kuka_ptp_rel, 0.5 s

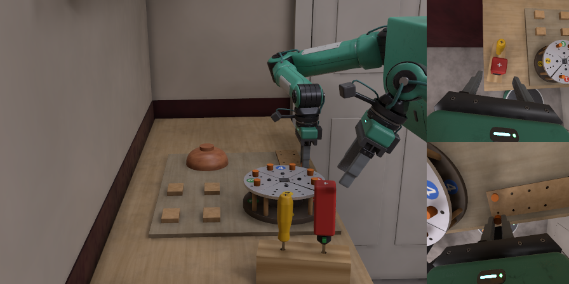R joints 72 38 -93 131 -110 89 -84, 386 -110 69, 1 0 -100, -6 -100 0, 17. L joints 123 99 -111 136 83 -75 24, 435 415 252, 47 -12 -87, -25 -97 0, 70. Torso joints 692. Base. Camera 743 1322 635, -5 -95 -32, -100 6 -2

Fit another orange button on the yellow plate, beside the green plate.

R: PTP_REL {A1 7.70, A2 -13.61, A3 7.11, A4 -10.65, A5 11.60, A6 5.97, A7 1.79}
R: GRIP(0.0)
L: GRIP(70.4)
